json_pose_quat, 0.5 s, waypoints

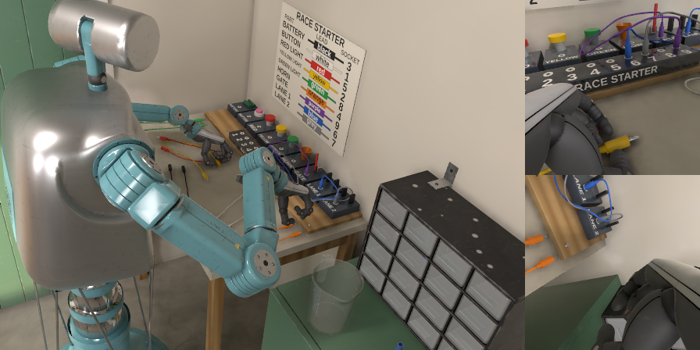R 502 -199 134, 7 -42 -91, 99 16 0, 12, tips 18 28 107, 17 66 108, 6 44 75. L 505 297 -1, 0 -59 -81, -100 0 0, 12, tips 18 -28 106, 17 -66 108, 6 -43 74. Base. Camera -137 -1006 994, 44 69 -58, 87 -48 9
{"right": {"position": [0.502, -0.199, 0.134], "rotation": [0.166, 0.634, 0.742, -0.140], "gripper": 0.012, "thumb": [0.018, 0.028, 0.107], "index": [0.017, 0.066, 0.108], "middle": [0.006, 0.044, 0.075]}, "left": {"position": [0.505, 0.297, -0.001], "rotation": [0.217, 0.671, -0.674, 0.219], "gripper": 0.012, "thumb": [0.018, -0.028, 0.106], "index": [0.017, -0.066, 0.108], "middle": [0.006, -0.043, 0.074]}, "base": [0.000, 0.000, 0.000]}

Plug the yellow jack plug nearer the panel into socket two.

{"right": {"thumb": [0.017, 0.027, 0.106]}, "left": {"position": [0.505, 0.298, -0.005], "gripper": 0.006, "thumb": [0.018, -0.032, 0.106], "index": [0.018, -0.062, 0.107]}}
